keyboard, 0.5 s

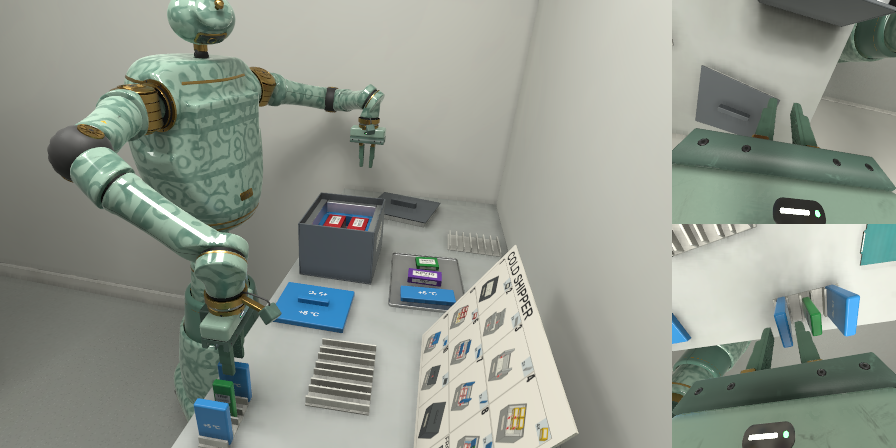R -174 537 546, -1 100 1, -18 1 -98, 31. L 110 407 1317, -1 100 0, -97 -1 24, 21. Base. Camera 1498, 1 44 90, 100 -2 0

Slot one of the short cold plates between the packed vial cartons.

R> f8
